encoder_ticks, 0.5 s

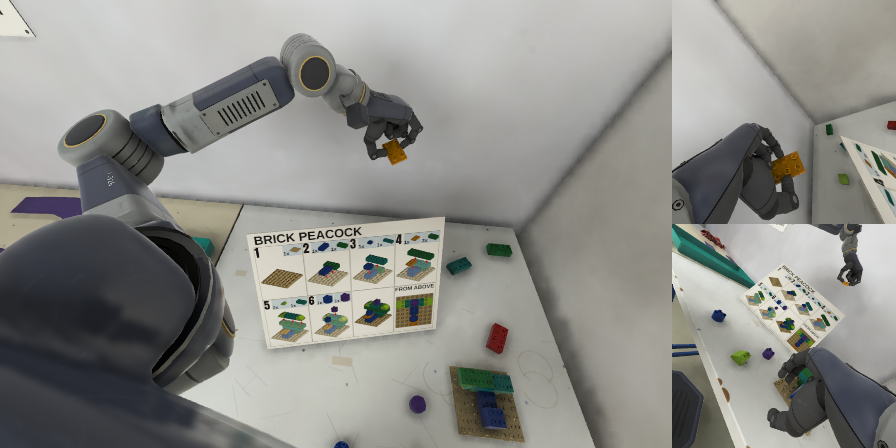R joints -24 -54 44 112 97 -72 -100, 199 -219 76, 17 30 -94, 46 82 34, 45, tips 15 17 124, 24 77 126, 7 77 126, -10 40 66, -21 39 59. L joints 62 91 -74 97 95 -55 -3, 546 194 382, 19 -14 -97, -77 59 -24, 16, tips 17 -25 107, 17 -67 109, 6 -45 64, -10 -43 57, -22 -42 52. Torso joints 654. Base. Head 33 50. Camera 96 42 711, 54 35 -77, 54 -84 0
1774,1436,2554,3327,3149,1230,911,45,15,17,124,24,77,126,7,77,126,-10,40,66,-21,39,59,2757,3082,1211,3150,3130,1419,2015,16,17,-25,107,17,-67,109,6,-45,64,-10,-43,57,-22,-42,52,654,0,0,2048,2420,2618

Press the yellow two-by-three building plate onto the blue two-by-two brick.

1774,1436,2554,3326,3150,1230,910,45,15,17,124,24,77,126,7,77,126,-10,41,66,-22,39,59,2756,3082,1212,3148,3132,1418,2014,13,16,-26,106,18,-62,106,6,-44,67,-10,-42,60,-21,-41,54,654,0,-3,2052,2420,2618
